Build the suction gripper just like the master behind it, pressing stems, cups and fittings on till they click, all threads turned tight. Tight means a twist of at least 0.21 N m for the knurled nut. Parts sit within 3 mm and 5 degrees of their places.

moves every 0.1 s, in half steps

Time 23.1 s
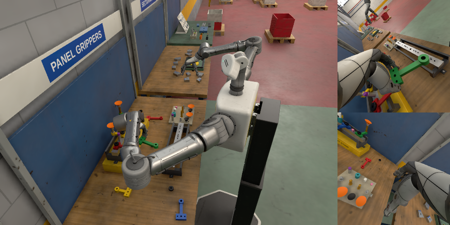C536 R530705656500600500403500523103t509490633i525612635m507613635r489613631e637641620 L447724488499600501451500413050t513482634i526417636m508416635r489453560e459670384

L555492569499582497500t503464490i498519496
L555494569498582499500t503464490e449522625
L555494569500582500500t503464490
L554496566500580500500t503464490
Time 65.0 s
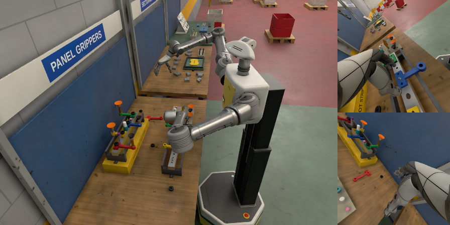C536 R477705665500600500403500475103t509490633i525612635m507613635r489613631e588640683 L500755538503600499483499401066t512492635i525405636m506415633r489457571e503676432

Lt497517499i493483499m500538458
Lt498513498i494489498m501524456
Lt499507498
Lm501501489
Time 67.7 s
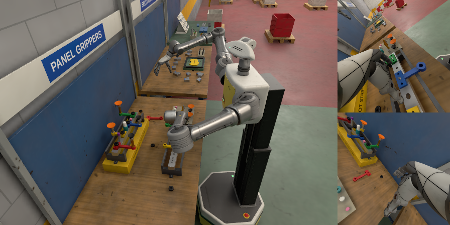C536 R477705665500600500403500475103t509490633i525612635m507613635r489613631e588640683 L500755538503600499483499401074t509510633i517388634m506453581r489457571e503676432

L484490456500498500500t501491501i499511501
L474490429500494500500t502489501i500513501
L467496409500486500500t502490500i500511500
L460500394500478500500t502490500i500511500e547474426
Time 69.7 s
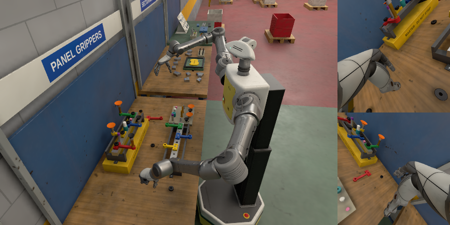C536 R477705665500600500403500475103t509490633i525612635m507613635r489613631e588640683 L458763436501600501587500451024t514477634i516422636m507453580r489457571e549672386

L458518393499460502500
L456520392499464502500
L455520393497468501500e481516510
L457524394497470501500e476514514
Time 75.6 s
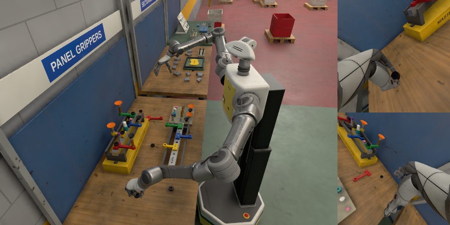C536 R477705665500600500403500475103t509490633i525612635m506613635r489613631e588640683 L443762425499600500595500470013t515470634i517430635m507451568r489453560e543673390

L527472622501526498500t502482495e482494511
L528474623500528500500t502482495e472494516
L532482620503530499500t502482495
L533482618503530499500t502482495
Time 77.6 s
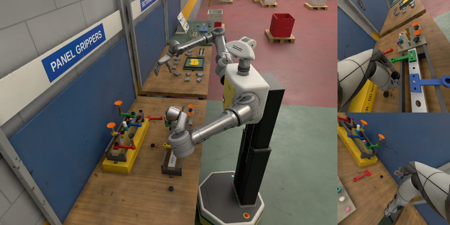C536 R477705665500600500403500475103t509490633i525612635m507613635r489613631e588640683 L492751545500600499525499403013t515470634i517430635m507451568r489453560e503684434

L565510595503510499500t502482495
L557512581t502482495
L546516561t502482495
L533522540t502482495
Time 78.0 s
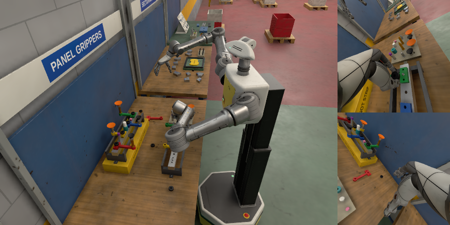C536 R477705665500600500403500475103t509490633i525612635m506613635r489613631e588640683 L503754563500600500521500402013t515470634i517430635m507451568r489453560e500693450

L519520523t502482495
Lt502482495
Lt502482495
Lt502482495
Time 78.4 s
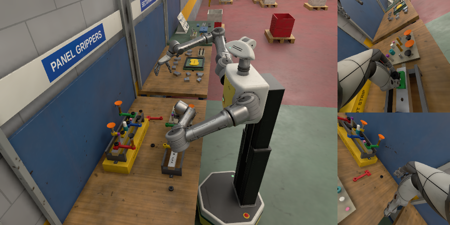C536 R477705665500600500403500475103t509490633i525612635m506613635r489613631e588640683 L505757566500600500521500402013t515470634i517430635m507451568r489453560e500697454

Lt502482495
Lt502482495
Lt502482495
L503500495t502482495
Lt502482495
hold
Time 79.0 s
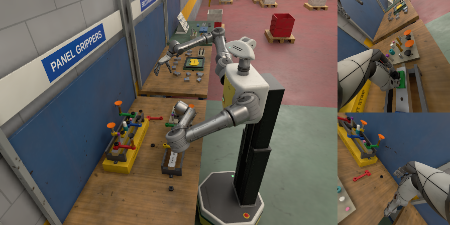C536 R477705665500600500403500475103t509490633i525612635m506613635r489613631e588640683 L505757566500600500521500402013t515470634i517430635m507451568r489453560e500697453

hold
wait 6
L505500496499500502500
L506504494
L505508496
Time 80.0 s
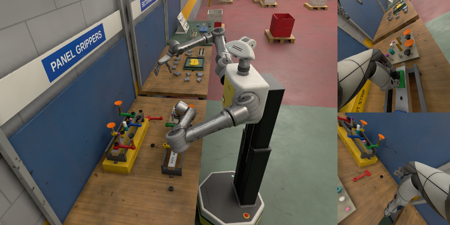C536 R477705665500600500403500475103t509490633i525612635m506613635r489613631e588640683 L506758565499600500521500402013t515470634i517430635m507451568r489453560e500698453

L502508497
L502506497
L504504498
hold
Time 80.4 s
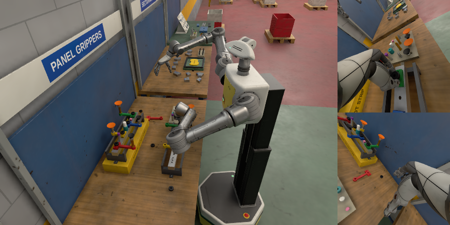C536 R477705665500600500403500475103t509490633i525612635m507613635r489613631e588640683 L506759565499600500521500402013t515470634i517430636m507451568r489453560e501699453

hold
L504502498498546499500
L504502498498588499500
L501500498500592500500
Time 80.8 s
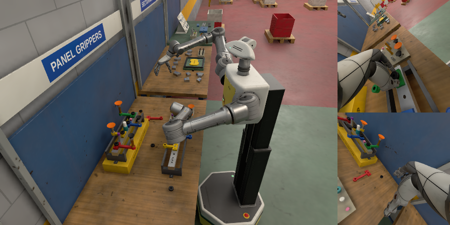C536 R477705665500600500403500475103t509490633i525612635m507613635r489613631e588640683 L506760565499600499482499402013t515469634i517430636m507451568r489453560e496685456

L498498499500576500500
L498498499500568500500e489444563
L498500499498578499500e501548535
L501498498498596499500
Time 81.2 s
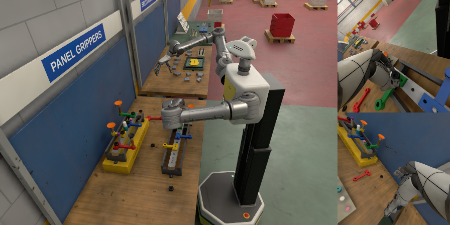C536 R477705665500600500403500475103t509490633i525612635m506613635r489613631e588640683 L506760565498600499434498425012t515469634i517430636m507451568r489453560e493672467

L501498498499610497500
L503500499499612497500t502485496i502516495
L504498500498582499500t501494498i501508498
L504498500497538501500t500501500i500501500
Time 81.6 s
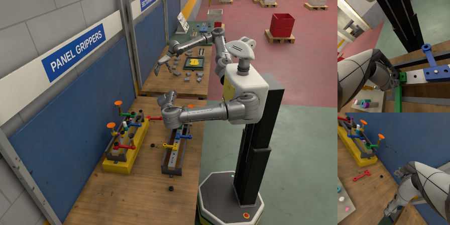C536 R477705665500600500403500475103t509490633i525612635m506613635r489613631e588640683 L506760565499600500402499481013t515470634i517429636m507451568r489453560e494682481

L503498499497510501500i500499500
Lt500500499
Lt500500499i500499500
L503498499500500500500t500501500i500498500
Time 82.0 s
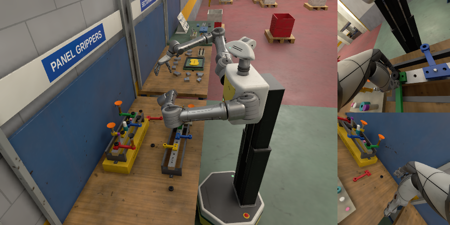C536 R477705665500600500403500475103t509490633i525612635m507613635r489613631e588640683 L506760565499600499402499482016t515472633i517428636m507451568r489453560e494682483

Lt499504501i500495500m500501502r500501502
Lt499505501m500501506r500502505
Lt500503500m500502508r500503507
Lm500501508r500502507
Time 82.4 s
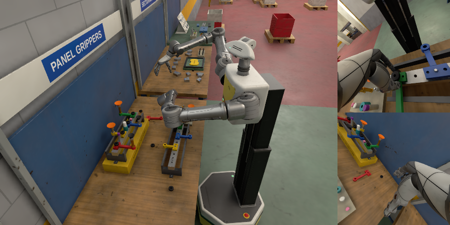C536 R477705665500600500403500475103t509490633i525612635m507613635r489613631e588640683 L506760565499600499402499482022t514476634i517423636m507453575r489456566e494682483

L495500493m500500506r500501505
L485500489i500501500m500500502r500500503
L483500477501490498500m500500502r500500502
L483500462500474500500m500500502e496494451
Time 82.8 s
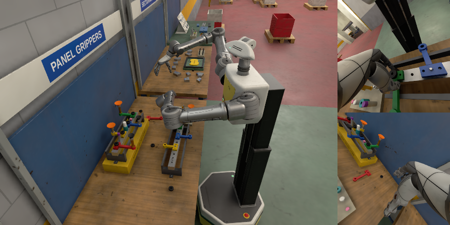C536 R477705665500600500403500475103t509490633i525612635m506613635r489613631e588640683 L503760562500600500403500477023t514476634i516419636m507454579r489456571e494683481

L478500457500464500500i500504499e497488438
L472498465502462501500i500507499
L469500486502462501500i500509498
L471500511500462500500i500508498
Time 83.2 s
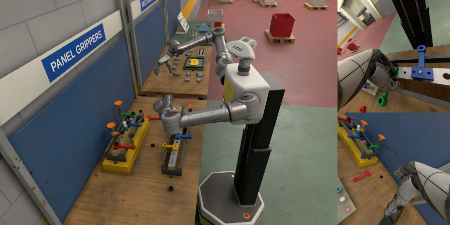C536 R477705664500600500403500475103t509490633i525612635m506613635r489613631e588640683 L498760557500600500412500452020t514476634i517425635m507453580r489456571e494681470

L483500529500462500500
L500500537500462500500i498499500
L516500532501462503500i498495501e498488499
L531500522501462503500i498492502e498482492
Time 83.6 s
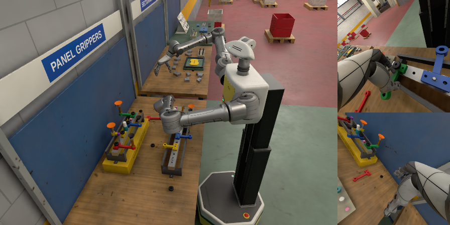C536 R477705665500600500403500475103t509490633i525612635m506613635r489613631e588640683 L497760564500600499428499431018t514476634i516430634m507453580r489456571e494680469

L543500506502462501500i498491502e498472480
L549498487502462501500i499493502e498464471
L546498469500462500500
L537500457500462500500
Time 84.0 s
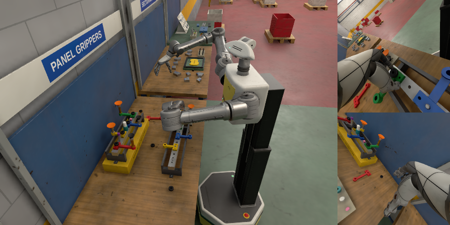C536 R477705665500600500403500475103t509490633i525612635m506613635r489613631e588640683 L505760561499600499449499414025t514476634i514416636m507453580r489456571e493672464

L521500452503462499500i501504500
L508500454503464499500i502509499
L489500466501464498500i501513499
L472500481500462500500i500515498
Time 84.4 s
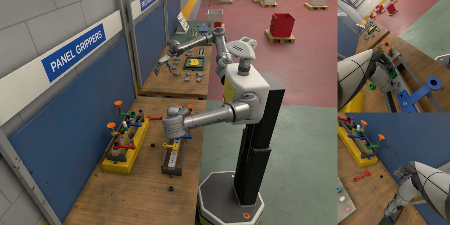C536 R477705665500600500403500475103t509490633i525612635m506613635r489613631e588640683 L507760554500600500473500404022t514476634i519422636m507453580r489456571e496673451

L464500502501460503500i499511498
L469502521502460501500i498502499
L487502534500462500500i498497500
L504500537500462500500i498493501
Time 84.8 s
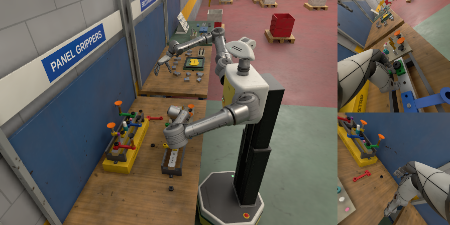C536 R476705665500600500403500475103t509490633i525612635m507613635r489613631e587640683 L500760558500600499500499400017t514476634i517432634m507453580r489456571e498685448

L526500531499464502500i498491501
L543498522501466503500i499493501
L553498508502476501500i499495501
L553500489
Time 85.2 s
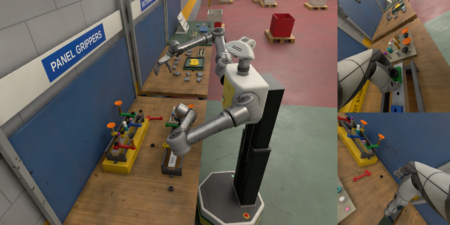C536 R477705665500600500403500475103t509490633i525612635m507613635r489613631e588640683 L508760562500600500521500402025t514476634i514417636m507453580r489456571e502700450

L540500470i501504500
L524500458i502508500
L496500459i502511499
L470500464i500513499e500474472
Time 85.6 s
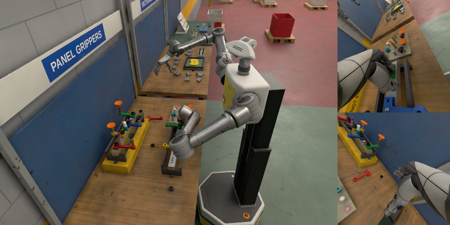C536 R477705665500600500403500475103t509490633i525612635m506613635r489613631e588640683 L511760556500600500519500402022t514476634i519422636m507453580r489456571e504702444

L453500482i499509498e493470489
L450502506i498501500e487476511
L463502527i498496500e485488530
L482500538i498492501e487498539
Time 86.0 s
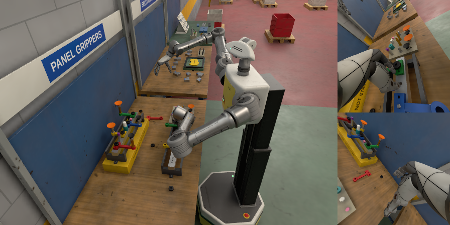C536 R476705665500600500403500475103t509490633i525612635m507613635r489613631e587640683 L502760557500600500520500402017t514476634i517432634m507453580r489456571e502697444

L511498537i498490502e492510537
L537498528i499492501e498518531
L551498508i499494501e504522514
L553500489e509520496
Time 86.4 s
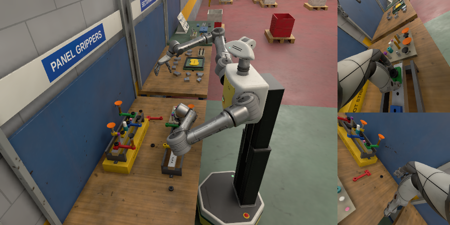C536 R477705665500600500403500475103t509490633i525612635m506613635r489613631e588640683 L508760562500600499521500402025t514476634i514416636m507453580r489456571e502700450

L539500472i501504500e510512478
L521500459i502508500e512502468
L496500459i501510499e507490465
L470500464i500512499e501478470
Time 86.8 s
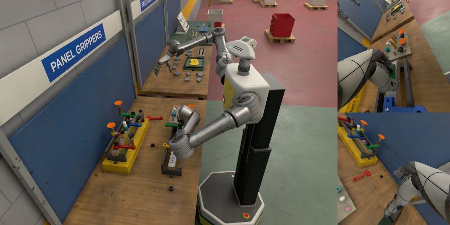C536 R477705665500600500403500475103t509490633i525612635m506613635r489613631e588640683 L512760556500600500519500402023t514476634i518421636m507453580r489456571e504701444

L453500482i499510498e494472487
L447500504
L462502526i498496500
L482502538i498492502
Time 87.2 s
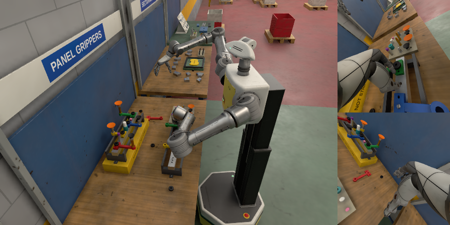C536 R476705665500600500403500475103t509490633i525612635m506613635r489613631e587640683 L502761557500600500520500402017t514476634i517433633m507453580r489456571e502696444

L511500537i498490502
L536498530i498490502
L538498518i499493501
hold
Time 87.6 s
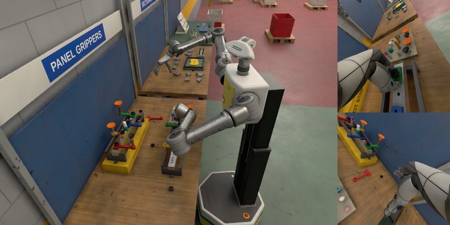C536 R477705665500600500403500475103t509490633i525612635m506613635r489613631e588640683 L506761563500600500521500402023t514476634i515420636m507453580r489456571e502700451

hold
Li501502500
Li501504500
hold
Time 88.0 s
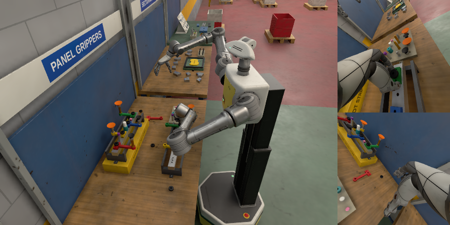C536 R477705665500600500403500475103t509490633i525612635m506613635r489613631e588640683 L506761563500600500520500402023t514476634i516419636m507453580r489456571e502700451

L504498498i501505499
Li501506499
L510500494
L525500484500498500500i501507499
L536498474
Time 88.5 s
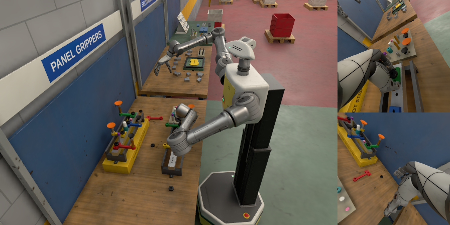C536 R477705665500600500403500475103t509490633i525612635m507613635r489613631e588640683 L508761562500600500521500402024t514476634i516418636m507453580r489456571e502701450

L530500464i501510498
L511500458i501512498
L482500459i500510498
L459498474
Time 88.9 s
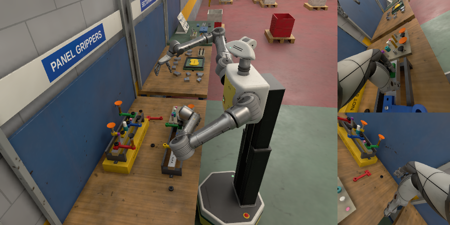C536 R477705665500600500403500475103t509490633i525612635m507613635r489613631e588640683 L511761555500600500521500402019t514476634i517429634m507453580r489456571e505701443

L450498494i499498501
L453498514i499495502e484472516
L467498537i499493502e481482537
L491498548i499495501e485500547
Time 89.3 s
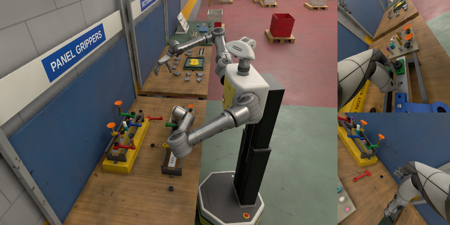C536 R477705665500600500403500475103t509490633i525612635m507613635r489613631e588640683 L501761557500600500521499402020t514476634i516426635m507453580r489456571e502696446

L528498544e493518544
L546498531e501526535
L535498516i500499500e501518522
L514498504502500501500e500508507
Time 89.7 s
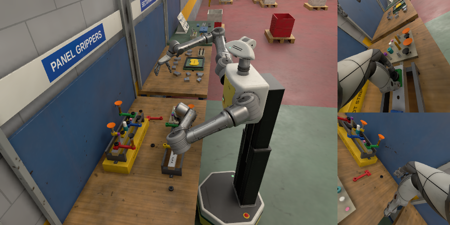C536 R477705665500600500403500475103t509490633i525612635m506613635r489613631e588640683 L507761565500600499521499402021t514476634i516423636m507453580r489456571e501700453

Le499500502
hold
hold
L497500498
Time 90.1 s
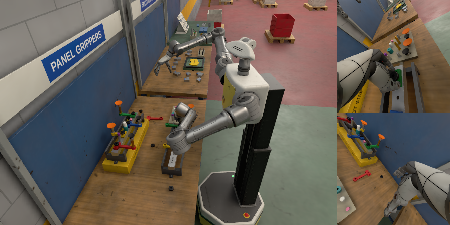C536 R477705665500600500403500475103t509490633i525612635m506613635r489613631e588640683 L507761565500600500521500402021t514476634i516423636m507453580r489456571e501700453

L494500499t500498501i500503500
Lt501496501i500506500
Lt501495500
Lt501494500i500506500
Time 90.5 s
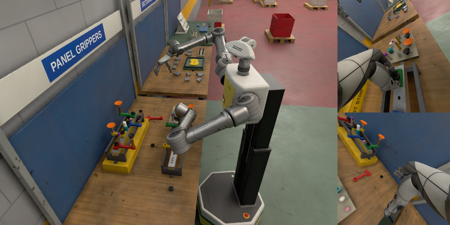C536 R477705665500600500403500475103t509490633i525612635m507613635r489613631e588640683 L506761565500600500521500402016t515473635i516428636m507453580r489456571e501700453

Lt501494500i500506500
Lt500498499i500504499
Lt502482494i503519493m500500498r500500499
Lt503466486i506533485m500500496r500500497
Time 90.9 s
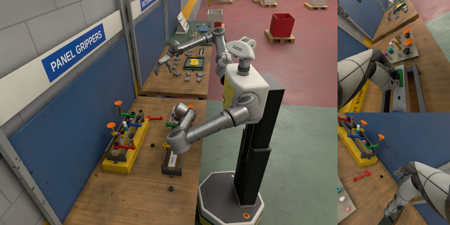C536 R477705665500600500403500475103t509490633i525612635m507613635r489613631e588640683 L506761565500600500521500402012t515470634i516430635m507453579r489456570e501700453

L501498498500508500500t505458481i508541479
L502498497500534500500t505459481m500500496r500500497
L504500498500558500500t505459481m500500497r500500497
L504500498500570500500t505460481m500500497r500500497
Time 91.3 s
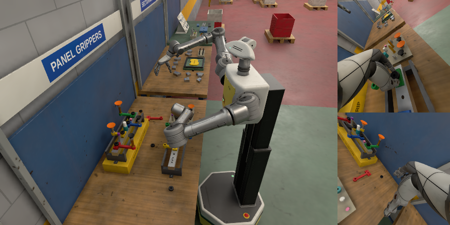C536 R477705665500600500403500475103t509490633i525612635m507613635r489613631e588640683 L506761565500600500493500400011t515468634i517430635m507453574r489456566e498690454

L503498499498570499500t505460481m500500497r500499497
L501498498498566499500t505460482m500500497r500499497e477378579
L501498498499564502500t504461482m500500497r500499497e491460555
L504498498499566502500t504461482m500500497r500499497
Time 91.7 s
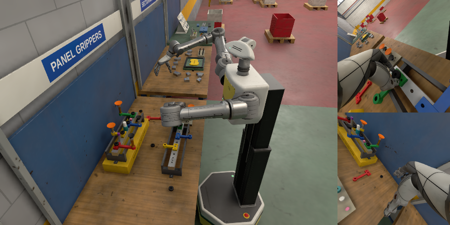C536 R477705666500600500403500475103t509490633i525612635m506613635r489613631e588640683 L504761566498600500448499415009t516467633i516430635m507453571r489455563e493669467

L509498496498572499500t504465484i508538481m500499497
L513498494499574497500t504465484i508539481r500499498
L511498493498574499500t504463483i509541479r500499499
L511498493497572498500t504463483m500499499e505528563
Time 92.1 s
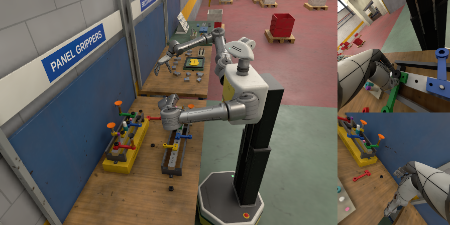C536 R477705665500600500403500475103t509490633i525612635m506613635r489613631e588641683 L505761566499600501413500451009t516466633i516430635m507452568r489454560e493679474

L509498492496572500500t504463483e507516568
L508498491497572501500t504463483e508512569
L507498488497572501500t504463483e510512570
L505498487497572501500t503463483i508541479e512506572
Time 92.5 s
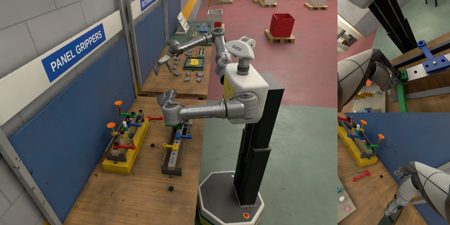C536 R477705665500600500403500475103t509490633i525612635m506613635r489613631e588640683 L505761566500600502400500501010t516467633i516430635m507451568r489454560e495681487

L504498489497572501500t503463483e514502573
L503498488496570502500t503463483e515500571
L503498488496572502500t503463483e517498567
L500498488496572502500t503462483e517496558
